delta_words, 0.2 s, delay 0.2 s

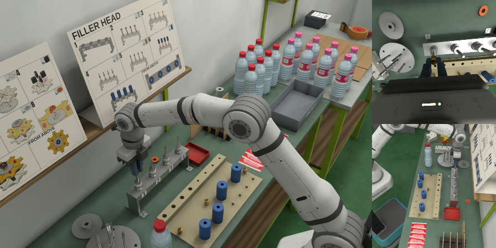R -171 895 867, 0 100 0, 60 0 80, 14. Base. Camera 1084, -1 63 78, 100 1 0

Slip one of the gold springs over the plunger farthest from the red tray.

R down 34 close 14
